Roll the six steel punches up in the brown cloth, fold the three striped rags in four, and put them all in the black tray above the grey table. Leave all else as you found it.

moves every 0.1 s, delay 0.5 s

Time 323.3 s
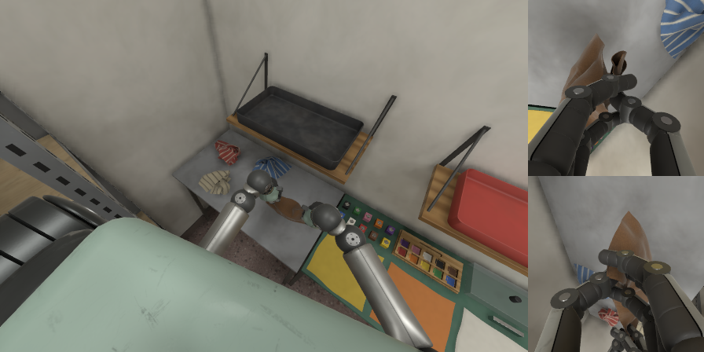C555 R545677329506588547450543425000t500496643i523492642m500513650r477493642e580635222 L509677351526590535508462592000t500502642i523512641m500486650r477509641e447639255 E523554

hold
R493488503502500501500 L493488504502498499500
R486477508504500502500 L486477509504497498500
R482473511505500502500 L483473511505496498500
R482475511505499502500 L483474511505496499500
R483474511505499502500i500499500 L483474512505496499500
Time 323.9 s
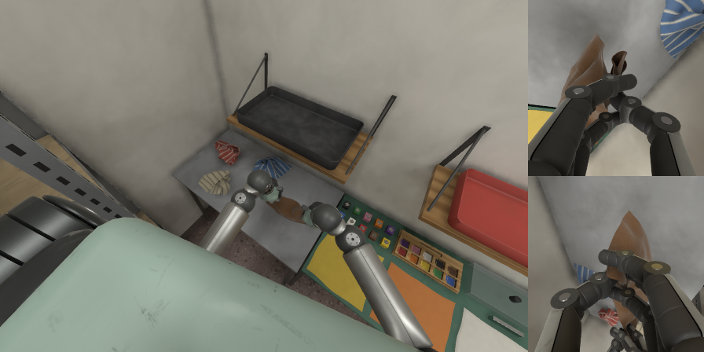C555 R544677329505588547450543425000t500496643i523492642m500513650r477493642e580635222 L509677351526590535508462592000t500502642i523512641m500486650r477509641e447639255 E523554

R483474510504500502500 L484474512504496499500m500524490
R483474510504500502500 L485474511504496499500
R483474510505500502500r500499500 L484474511505497498500
R483473510505500502500m500479491 L483474510505496498500
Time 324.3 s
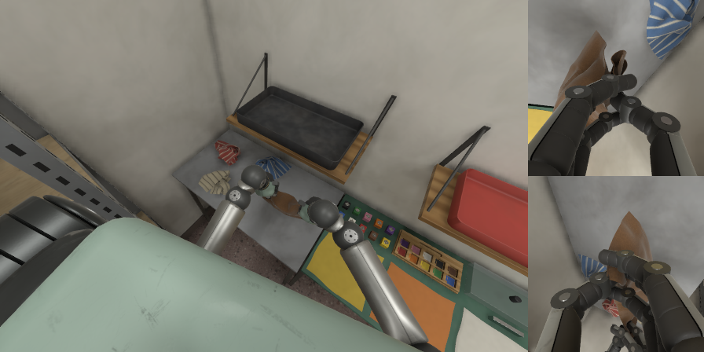C555 R539669334503586552450546427000t500497643i523492642m500513650r477493642e578635226 L504669355526587541503457590000t500502642i523512641m500486650r477509641e446639255 E523554

R484474509505500502500 L485474510505496499500
R484473509505499502500 L485473511505496499500
R485473509505499502500 L486473510505496499500
R486472509505500502500 L486472509505496499500
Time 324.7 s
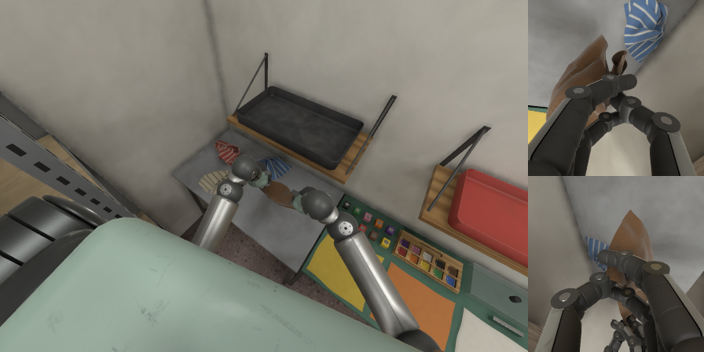C555 R531658339500582557448549430000t500497643i523491642m500513650r477493642e575634232 L497658361525584548497451587000t500502642i523512641m500486650r477509641e449639255 E523554

R486473508504500502500 L487472509504497499500
R487472508504500503500 L488472508504497499500
R488471507504500503500 L489470508505498500500
R489470506504500502500 L489470507505499501500
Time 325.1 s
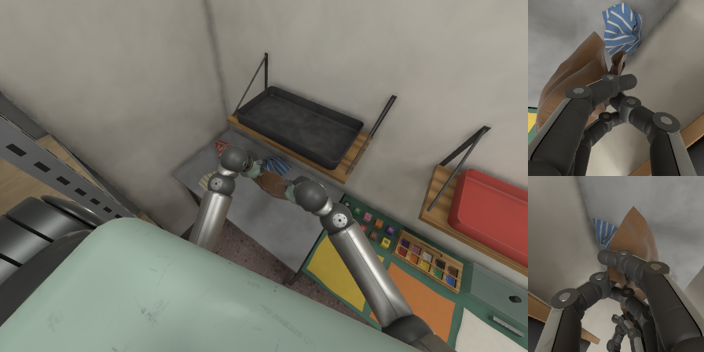C555 R524647343497578563447552433000t500497643i523491642m500513650r477492642e573632239 L490647367524580555491445583000t500501642i523512641m500485650r477509641e451639257 E523554

R490469506504500502500 L490469507504499501500e505498516
R491469506503501502500 L491469507504499500500e505497517
R492469506503501502500 L491469506504499500500e506497517
R492469505503500502500m500478491 L492469505505499501500e506497519
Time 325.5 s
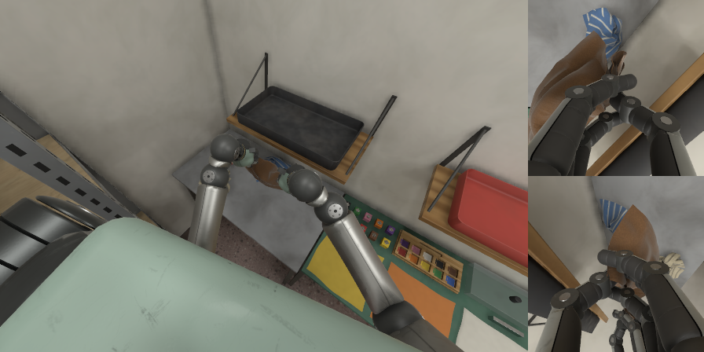C555 R518635348495574567445554436000t500497643i523491642m500513650r477492642e569631245 L484635371522576561486440579000t500501642i523512641m500485650r477509641e455638261 E523554

R492469504503500502500 L493468505505499501500e505497520
R492468505504501502500 L492468505504499500500e505495521
R492468505504501502500 L492469505504500500500e504494522
R493469505503500502500 L493468505505500501500e504494523
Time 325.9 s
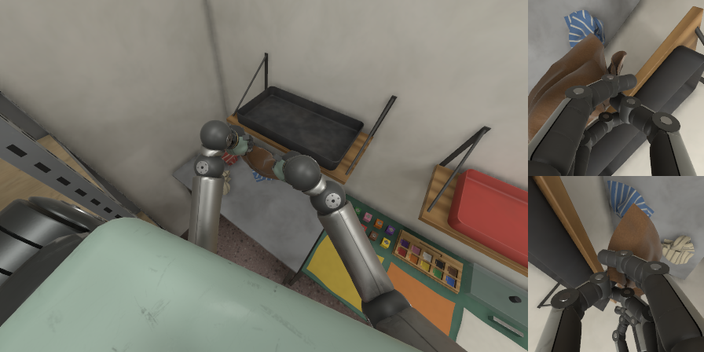C555 R513623351493570571443556439000t500497643i523491642m500513650r477492642e563629251 L480622375521572566486435575000t500501642i523512641m500485650r477509641e459637268 E523554

R492469505503500502500 L493468505505499501500e504493523
R492468504504500502500 L492468505504499501500e503491524
R493468504504501502500 L492469505504499500500e503491524
R493469504503501502500e495487517 L493469504504499500500e502491524
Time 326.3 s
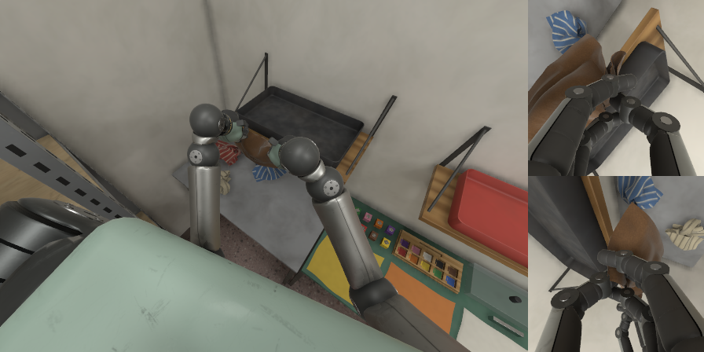C555 R510609354492567574441557442000t500497643i523491642m500513650r477492642e558626257 L476609378520568571486431571000t500501642i523512641m500485650r477509641e461635277 E523554

R493470504503500502500e498487517 L494470504504499501500e502490523
R496481502 L496481502e501493514
R499492499501500501500 L499492499e499498505
L501498497501500500500e499501501
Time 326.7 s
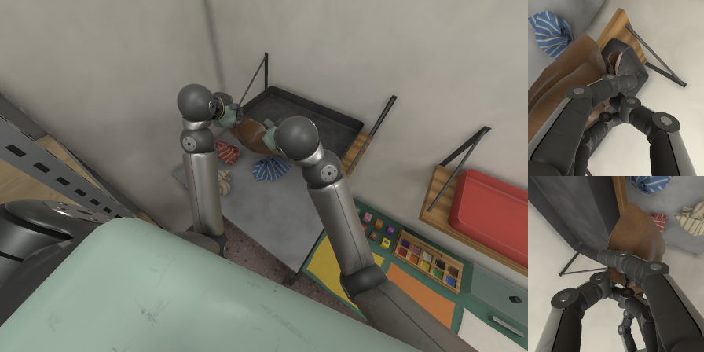C555 R506596357490563577440558445000t500497643i523491642m500513650r477492642e553621264 L473596381518564575486426566000t500501642i523512641m500485650r477509641e464632286 E523554

L501498497e499501500
hold
hold
hold
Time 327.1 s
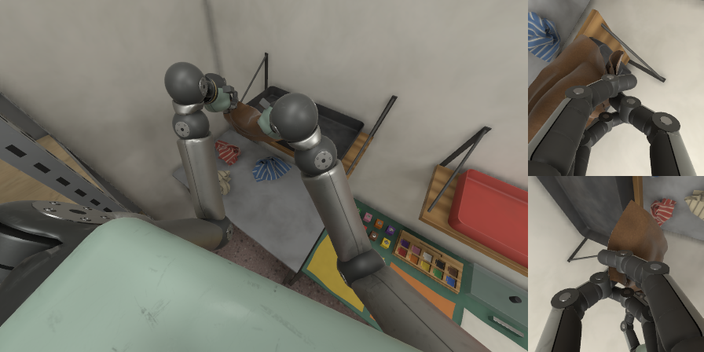C555 R504587359489561579438558447000t500497643i523491642m500513650r477492642e552617268 L470587383517561578486424563000t500501642i523512641m500485650r477509641e464629292 E523554

hold
hold
hold
hold
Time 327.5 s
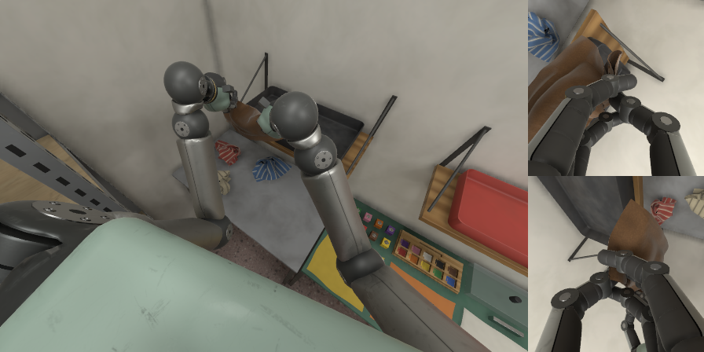C555 R503586359489560579438558447000t500497642i523491642m500513650r477492642e552617268 L470586383517560578486423562000t500501642i523512641m500485650r477509641e464629292 E523554

hold
hold
hold
R511497509500502497500 L511496510499501499500
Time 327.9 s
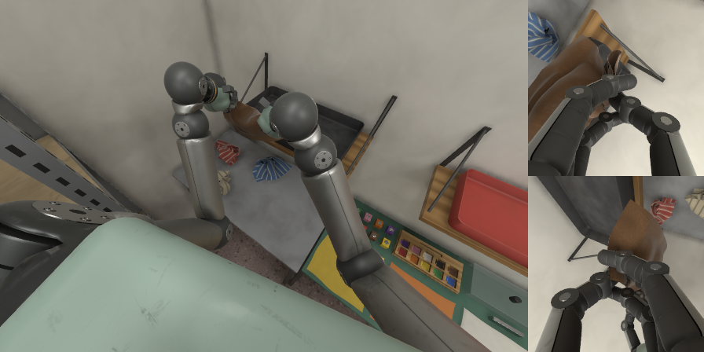C555 R503586359489560579438558447000t500497642i523491642m500513650r477492642e552617268 L470587383517560578486423562000t500501642i523512641m500485650r477509641e464629292 E523554

R521496521499503493500 L522495522498501498500
R526495527498503492500 L527495527498501498500
R526496527498504493500 L527496527498501498500
R525495525499504493500 L526494526498501497500
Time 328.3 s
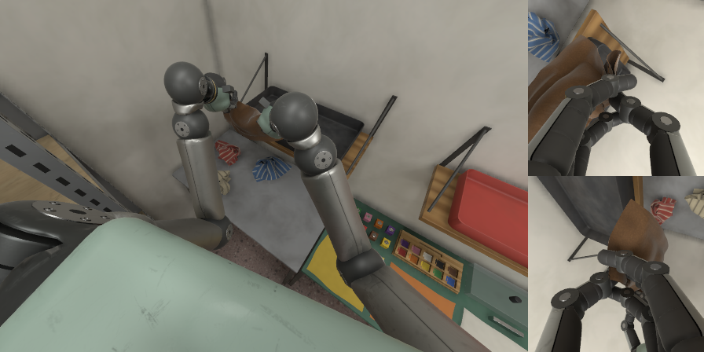C555 R503586359489560579438558447000t500497642i523491642m500513650r477492642e552617268 L470587383517560578486423562000t500501642i523512641m500485650r477509641e464629292 E523554

R524494523499503492500 L525494524498502497500
R524495523498503493500 L524495524498502498500
R524499524498503495500 L524498525498501498500
R523503526498502496500 L523501527498501499500
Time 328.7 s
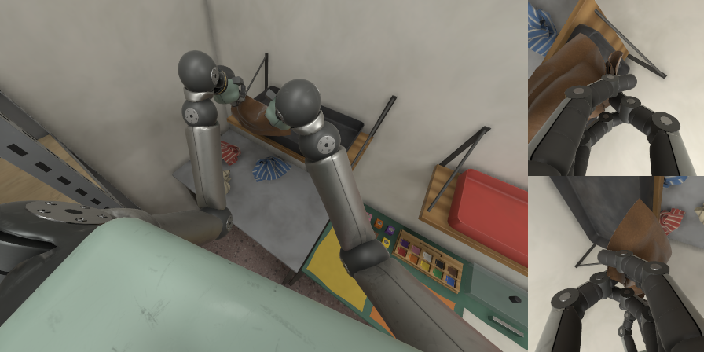C555 R512586369498563578441562448000t500497642i523491642m500513650r477492642e555611275 L479586393520562576485426565000t500501642i523512641m500485650r477509641e464624301 E523554

R523505528497502497500 L523504528498501499500
R522505528497501498500 L523504528498501499500
R522505527497501498500 L522504527497500499500
R522505525498501498500 L522504526497500499500
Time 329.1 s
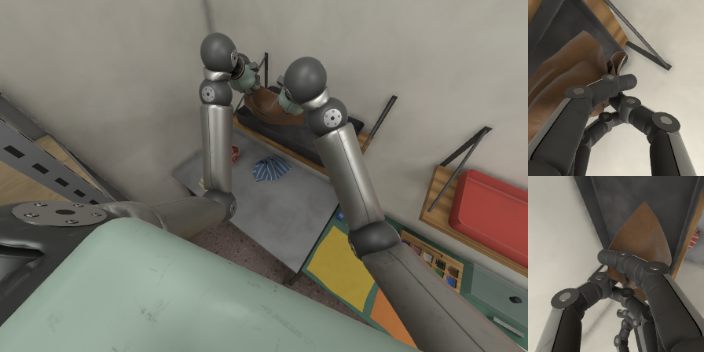C555 R523584381509565575446567449000t500497642i523491642m500514650r477492642e558604281 L490585405523565572484429569000t500501642i523512641m500485650r477509641e467617309 E523554

R522505525498501498500 L522504525498501500500
R521508523497501498500 L520507523498501500500
R518511520498501498500 L517511521
R514515515499501499500 L514514516499500499500
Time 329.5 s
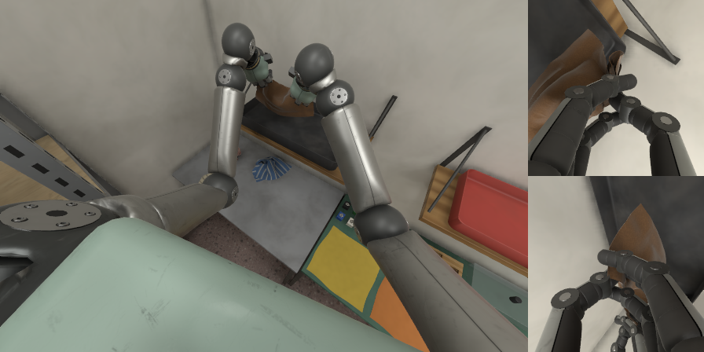C555 R532587394514568572447566447000t500497642i523491642m500514650r477492642e559596285 L500587419525568569484432572000t500501642i523512641m500485650r477509641e468610316 E523554

R511517512499501499500 L511516512499500500500
R510518509499500499500e496492505 L510517510499501500500
R509518507498500499500 L509518508498500500500
R503517501497500501500 L504515501497500501500
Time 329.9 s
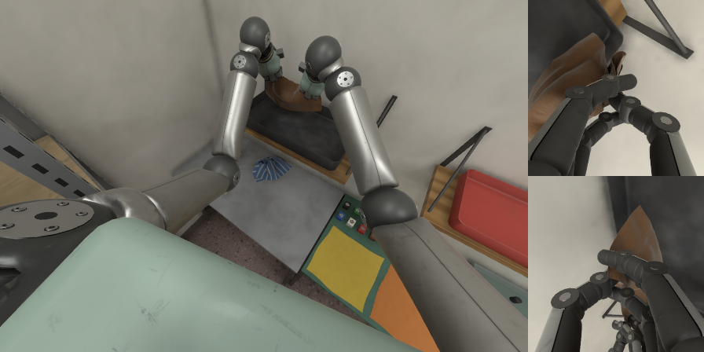C555 R542592406517571568448565445000t500497642i523491642m500513650r477492642e560588289 L509592431526571566485436575000t500501641i523512641m500485650r477509641e469602323 E523554

R497512494497500502500 L498512494496500502500
R494509488497500502500 L494509489495500502500
R493507486497500501500 L492506487496500502500
R493507486497500501500 L492506487496500502500
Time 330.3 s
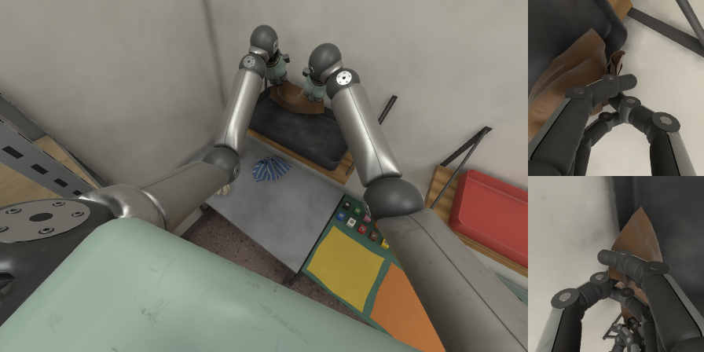C555 R547600413519573566449565443000t500497642i523491642m500513650r477492642e559585291 L514600437526573564485438577000t500501641i523512641m500485650r477509641e470599325 E523554

R493508487497500502500 L493507487495500502500
R493509488497499502500 L493507488495500502500
R493508488496499502500 L493508488495500503500
R494509488496500502500 L494509489495500503500
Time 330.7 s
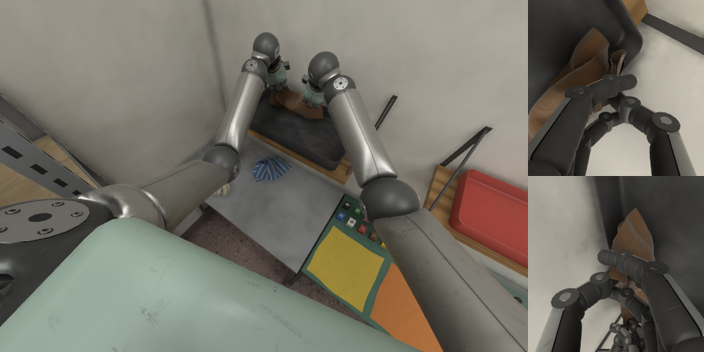C555 R545606411517576562448561440000t500497642i523491642m500513650r477492642e558587290 L513606435524577559486443581000t500501641i523512641m500485650r477509641e470600324 E523554

R494510489496500502500 L494509489495500502500
R493510489497500502500 L494510489495500502500
R494509489497500501500 L495509490496500502500
R497505492 L497505493497500502500
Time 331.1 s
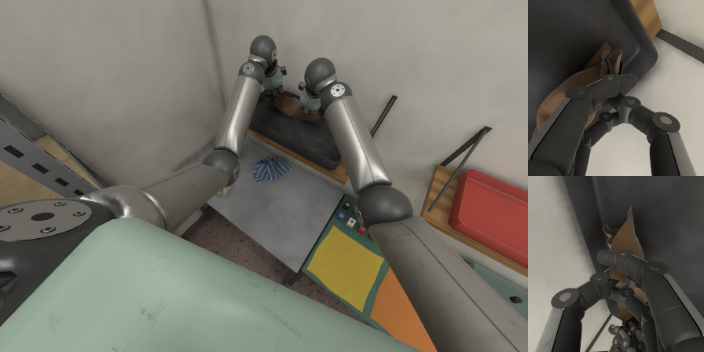C555 R542610406515580559447557437000t500497642i523491642m500513650r477492642e557591288 L509610431521582553488448585000t500501641i523512641m500485650r477509641e469602323 E523554

L499500496t500487492
hold
hold
hold
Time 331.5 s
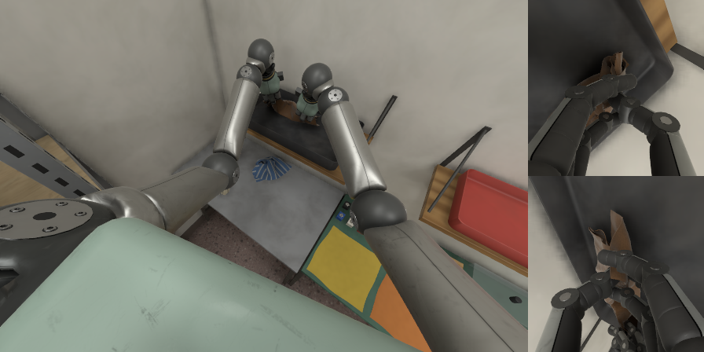C555 R539615402513583554445551434000t500497642i523491642m500513650r477492642e555594287 L506615427519586547490454588000t500501641i523512641m500485650r477509641e469603322 E523554

hold
R501498497 L501498497
hold
hold
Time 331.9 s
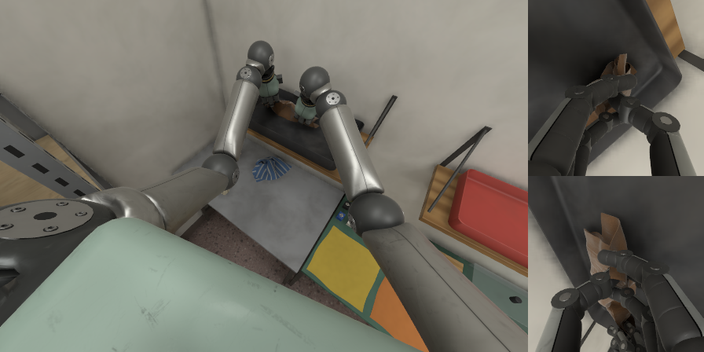C555 R538616401513584553445551433000t500497642i523491642m500513650r477492642e555594287 L506616426517588545490456589000t500501641i523512641m500485650r477509641e469603322 E523554

hold
R500504496499500501500 L500504497499500500500
R498508494497500501500 L498508495498500501500
R497510494497500501500 L498510494498500501500
R497510494497500501500 L497510494497500501500
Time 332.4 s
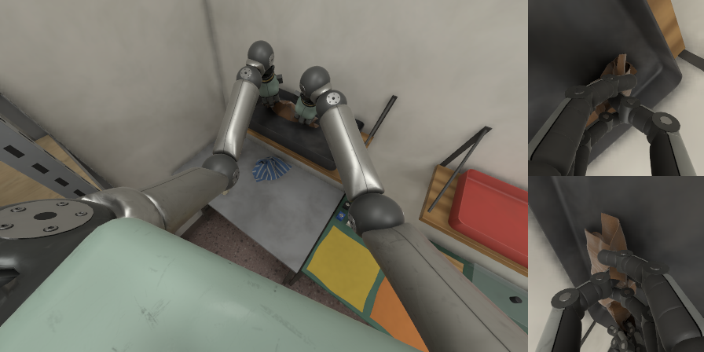C555 R538616401513584553445551433000t500497642i523491642m500513650r477492642e555594287 L506616426517588545490456589000t500501641i523512641m500485650r477509641e469603322 E523554

R498511494497500501500 L497510494497500501500
R498509494498499501500 L498509495498500501500
R499505495 L499506496
R500501497499500500500 L500501497499500501500
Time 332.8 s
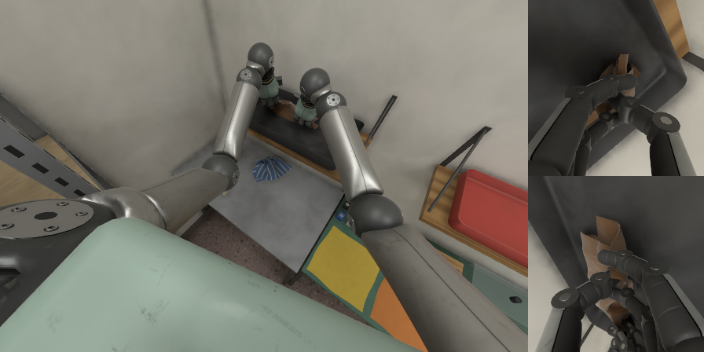C555 R538619400512585551445548432000t500497642i523491642m500513650r477492642e554595287 L505619425517589543491458590000t500501641i523512641m500485650r477509641e468604321 E523554

hold
hold
hold
hold
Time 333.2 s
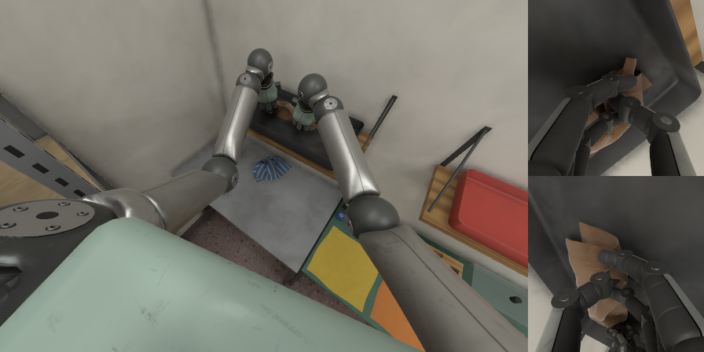C555 R537623399510587548445545430000t500497642i523491642m500513650r477492642e553596286 L504623423516590540491461592000t500501641i523512641m500485650r477509641e468605321 E523554

hold
R501500498m500482493 Li500499500m500524490
Rt500505496i500507502m500486494r500507502 L501497499t500495497i500492503m500516493r500492503
R501499498t500491501i500515503m500499496r500515503 Lt500511501i500478505m500503495r500484504
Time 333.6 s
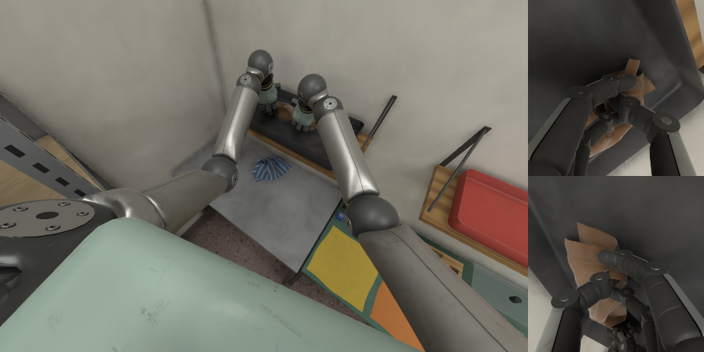C555 R536623399511587547444545430000t500497642i523491642m500513650r477492642e553595286 L504624423515591539491462592000t500501641i523512641m500485650r477509641e468605321 E523554

Rt500480502i500528504m500508497r500528504 Lt500521503i500474505m500493497r500471505
Rt500479503m500510497 Lt500523504m500492497
Rt500482502i500519502m500511499r500518502 Lt500520503i500484502m500490499r500480503
Rt500492501i500512502m500505500r500512501 Lt500510502i500489501m500495500r500485502
Ri500510502m500501500r500509501 Lt500503500m500499500r500489501
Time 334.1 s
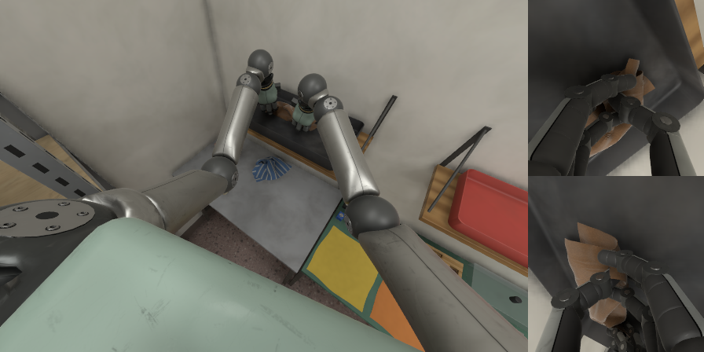C555 R537623399511588547444545430000t500497642i523493642m500513650r477495643e553595286 L504623424515591539491461592000t500501641i523508642m500486650r477506642e468605321 E523554

Ri500510503r500507501 Lr500494500
Ri500510503m500498500 Lt500499500r500499500
Ri500511503 L500499498r500501500
Ri500511503r500501501 Lr500502500
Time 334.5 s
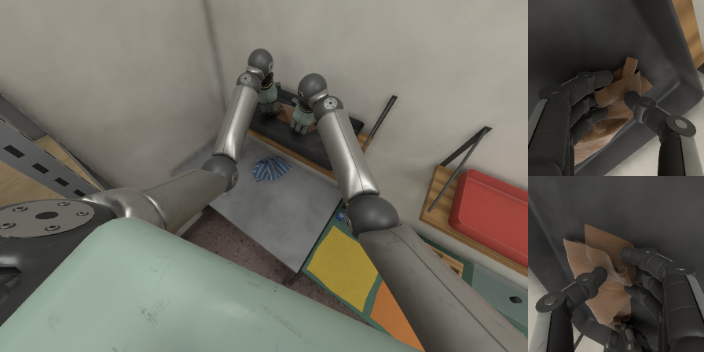C555 R537623399511588547444545430028t500477645i523516645m500522646r477519646e553595286 L504623423515591539491461592027t500523645i523483646m500478646r477481646e468605321 E523554

Ri500512503 Lr500503500
Rt500501500i500512503r500500501 Lr500503500
Ri500513503m500498500r500499500
hold
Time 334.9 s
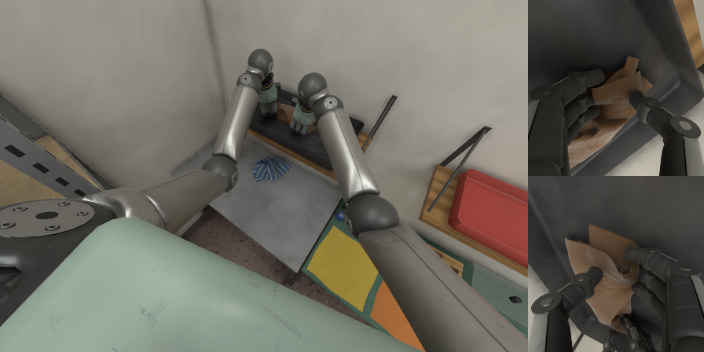C555 R537622399511588547445545430030t500476645i523518645m500523647r477525647e553595287 L504623423515591539491461592028t500524645i523478647m500478646r477474647e468605321 E523554

Ri500513503m500498499r500499499
Ri500514503m500498499r500499499
Rm500498499r500499500
R500499497r500499500 L500497497
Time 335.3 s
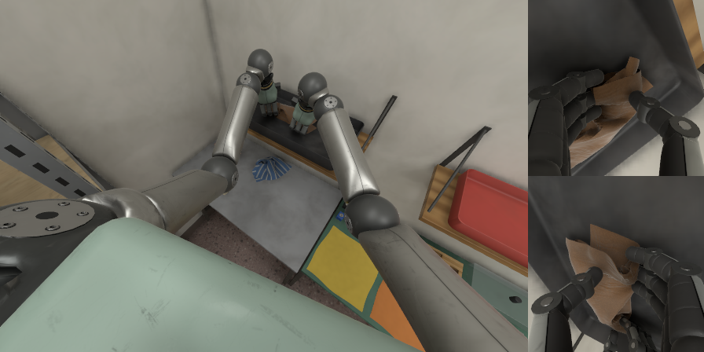C555 R537622399511588547445545430029t500476645i523519646m500523647r477525647e553595287 L504623423515591539491461592028t500524645i523478647m500478646r477477647e468605321 E523554

R499496496i500514503 L499495496
R498494493501500501500 L499493493501500500500
R497492491502500501500i500509502 L498492490502500499500
R497491489503500500500i500505501 L498491488502500499500
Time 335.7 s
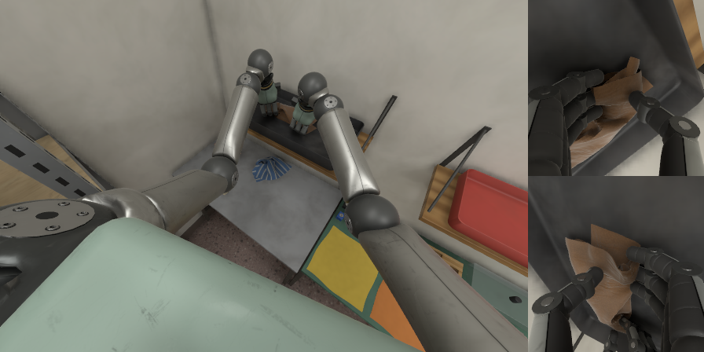C555 R537622399511588547445545430028t500476645i523520646m500522647r477523646e553594287 L504623423515591539491461592028t500524645i523478647m500478646r477478647e468605321 E523554

R496488487504500500500i500499500m500501500 L498487487503500499500
R497481487505500500500i500491498 L496481487505500499500
R498475487506500499500i500490498 L495474488507500498500
R498471487507500498500i500492498 L495470489508500497500
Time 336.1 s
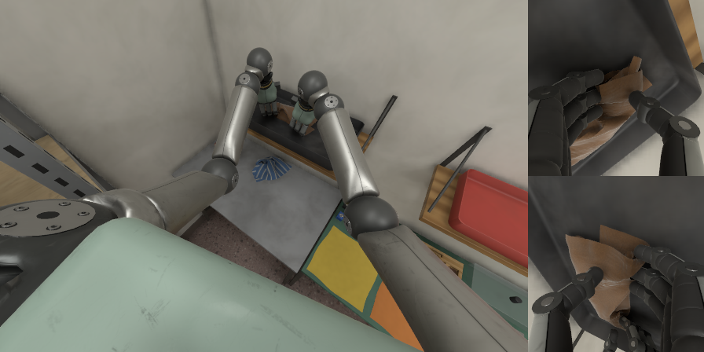C555 R536620397510587548444545430027t500476645i523531648m500521646r477522646e553596285 L503621421516590541491460591028t500524645i523478647m500478646r477478647e468607319 E523554

R498469487508500499500 L494468489508500497500
R499468487508500499500i500498500 L494467489508499497500
R499473489507500499500 L496471491507499498500
R499485493504500499500i500499500 L498484495504500499500
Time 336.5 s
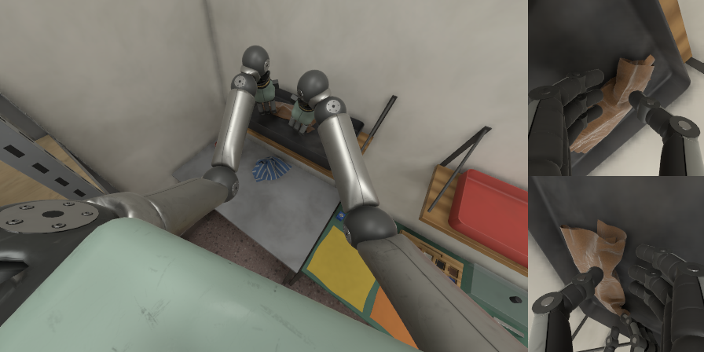C555 R534612392511583554445550434028t500476645i523527647m500522646r477522646e554601282 L501613417518586547490454588028t500524645i523478647m500478646r477478647e468611316 E523554

L500495498
hold
hold
L500499498
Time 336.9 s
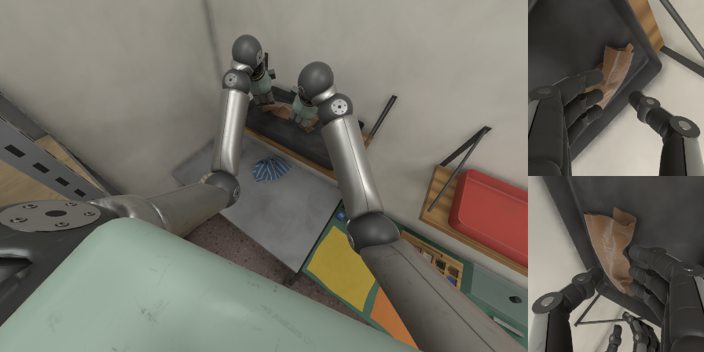C555 R533599387512576564446559440028t500476645i523523647m500522646r477522646e556604281 L499600413521579557487444582028t500524645i523478647m500478646r477478647e469612314 E523554

R501498498
L500498497
R501499498
hold
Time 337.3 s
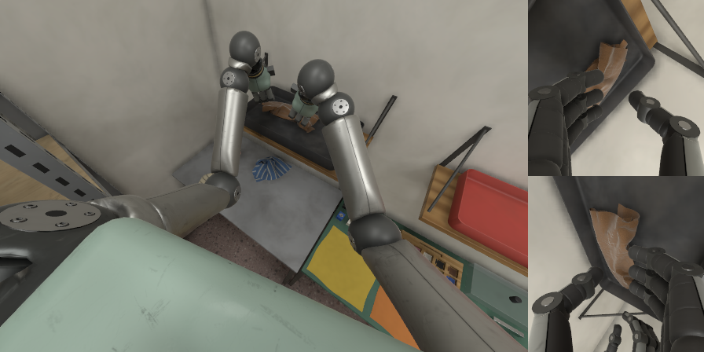C555 R532599387512576564446560440028t500476645i523522647m500522646r477522646e557604281 L499599413521579558487443582028t500524645i523478647m500478646r477478647e470612314 E523554

hold
R500508504497501497500t500499500i500501500m500501500r500501500 L504508501499506504500t500501500i500499500m500499500
R499516509494501495500t500496500i500504500m500504500r500504500 L507517504498512508500t500504500i500496500m500496500r500496500
R499518511494500494500t500492500i500508500m500508500r500508500 L508521506497513510500t500508500i500492500m500492500r500493500
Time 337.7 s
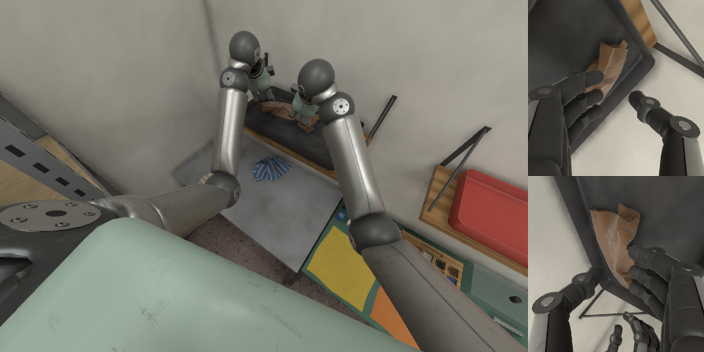C555 R533598387512575564446560440028t500476645i523522647m500522646r477522646e557604281 L499598413521579558487443581028t500524645i523478647m500478646r477478647e470612314 E523554

R499519510494500493500t500490500i500510500m500510500r500510500 L508521506497513510500t500510500i500490500m500490500r500490500
R500519510493501493500 L507520505498513509500
R500518509494501494500 L507519504498513509500
R501517506496500496500t500497500 L506519504497510507500
R502518504497500498500 L505519503497506505500e497491509
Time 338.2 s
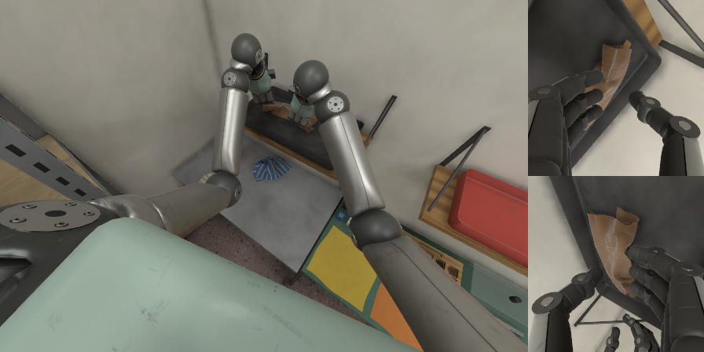C555 R532603390517578560449559438031t500475645i523524647m500524646r477524646e556599284 L500604414521582554501445583031t500525645i523476647m500476646r477476647e470611315 E523554

R503518503498500499500 L504519503e495494507
R503517502499500500500 L504517503498500501500
R505512504 L505512504
R507506505 L506504506
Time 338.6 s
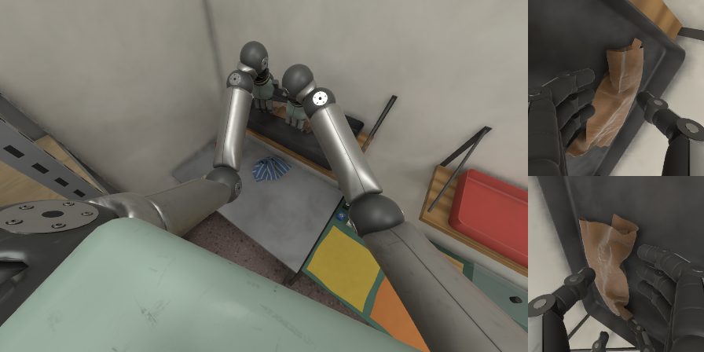C555 R532612395526581552454558433048t500467645i523533647m500532646r477533646e555593287 L503613417519587546525450583048t500534645i523467647m500468647r477468647e470609317 E523554

R507501506 L507501507
R507500507 L507499507
R507500507 L507499508
R508500507500500500500e495490505 L506499508
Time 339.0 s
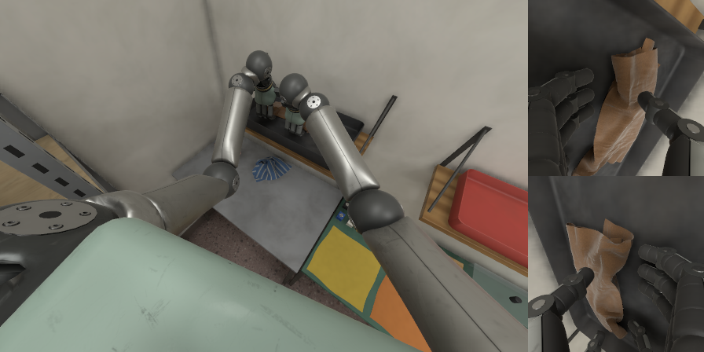C555 R533620397527583550454556431049t500466645i523533647m500533646r477533646e554592288 L505622419517589542529455584049t500534645i523467647m500467647r477467647e468607319 E523554

R508500507i500502501 L506498508
R507500507i500503501 L506498507
R507500507 L507498507
R507500506 L507499507
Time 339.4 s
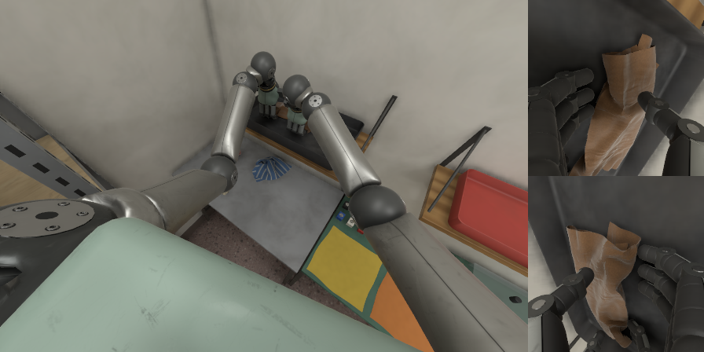C555 R536621401527583549454556431050t500466645i523532646m500533646r477533646e554588290 L508623423517589542529455584049t500534645i523467647m500467647r477467647e468603323 E523554

R506500503 L504499504
Ri500504501 L502499500
hold
hold
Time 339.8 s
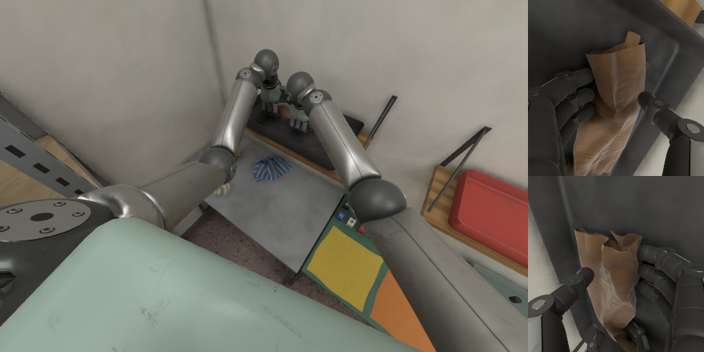C555 R539621405527583549454556431049t500466645i523532646m500533646r477533646e553584292 L510623427517589542529455584049t500534645i523467647m500467647r477467647e468599326 E523554

Ri500504501
hold
Ri500505500 L501499499r500502500
L502499499
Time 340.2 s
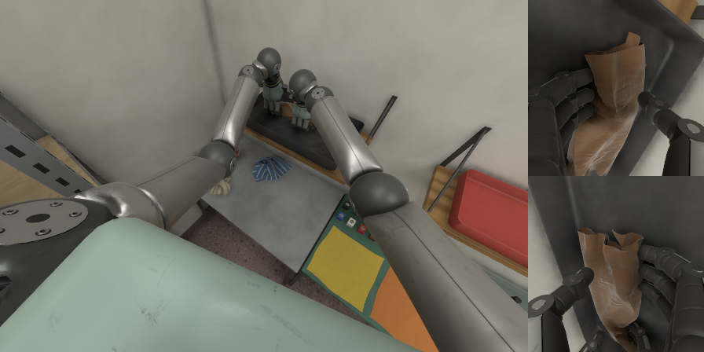C555 R541621407527583549454556431049t500466645i523532647m500533646r477533646e553583292 L512623429517589542529455584049t500534645i523467647m500467647r477466647e467597327 E523554

hold
Ri500505501
hold
hold
Ri500505501
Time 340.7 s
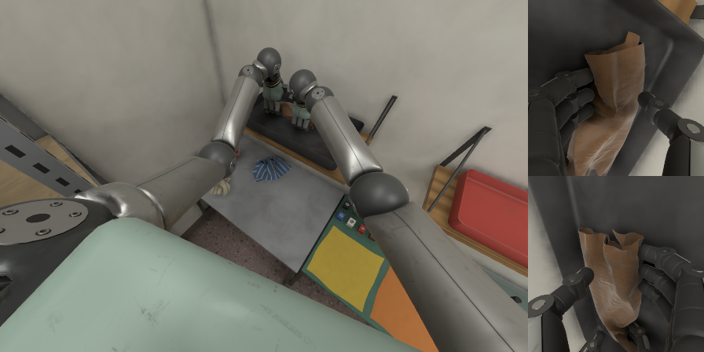C555 R541621407527583549454556431050t500466645i523532646m500533646r477533646e553583292 L512623429517589542529455584049t500534645i523467647m500467647r477466647e468597327 E523554

hold
Ri500506501
hold
hold
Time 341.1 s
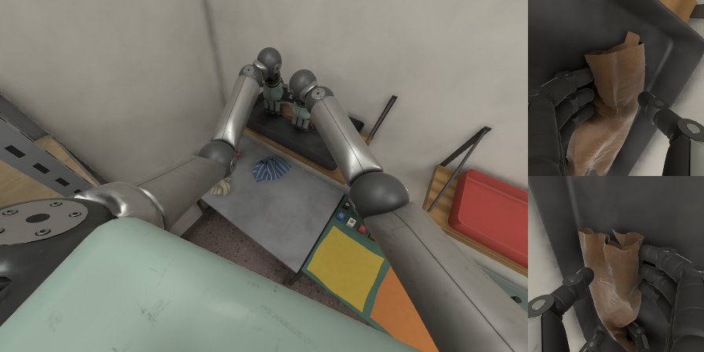C555 R541621407527583549454556431050t500466645i523532646m500533646r477533646e553583292 L512623429517589542529455584049t500534645i523467647m500467647r477467647e468597327 E523554

hold
hold
hold
Ri500507502
hold
hold
hold
Ri500507501
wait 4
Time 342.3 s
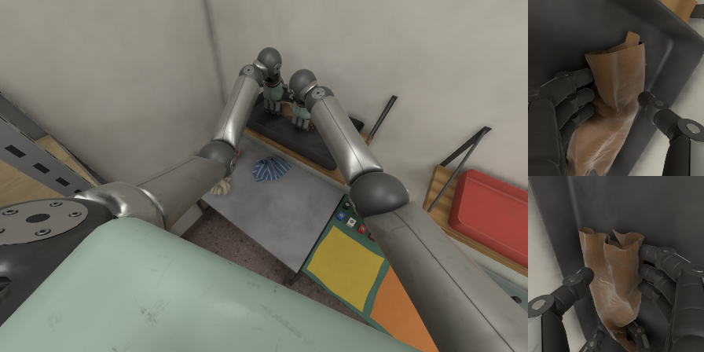C555 R541621407527583549454556431050t500466645i523532647m500533646r477533646e553583292 L512623429517589542529455584049t500534645i523467647m500467647r477467647e468597327 E523554

hold
Ri500508500
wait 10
Lr500501500
Ri500508501
hold
Le496492506
Ri500508502 Le493489509
L500499499e492487510
Le492485510
Le492483511
Le491483511
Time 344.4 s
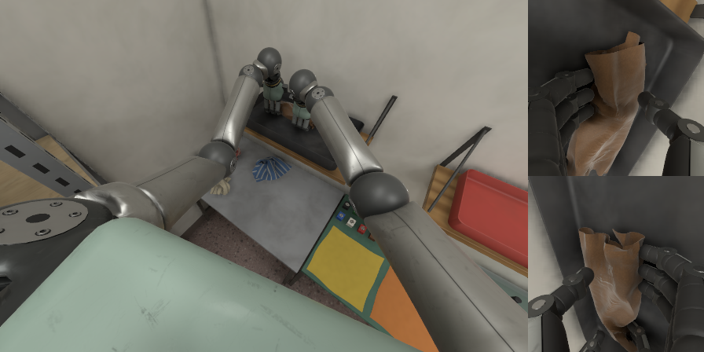C555 R541621407527583549454556431050t500466645i523533646m500533646r477533646e553583292 L512623429517589542529455584049t500534645i523467647m500467647r477467647e467596328 E523554

Le491482511
Le491480511
Ri500508501 Le492480510
L500498498e493480509
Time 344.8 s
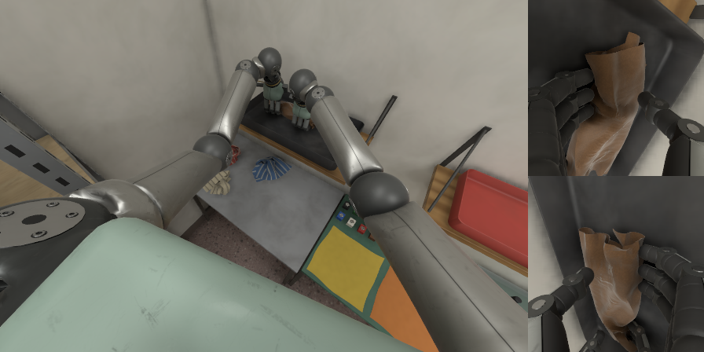C555 R541621407527583549454556431050t500466645i523533647m500533646r477533646e553583292 L512623430517589542529454584049t500534645i523467647m500467647r477467647e464591331 E523554

Le493479509
Ri500507500 Le494480508
Le495481507
Le496481506
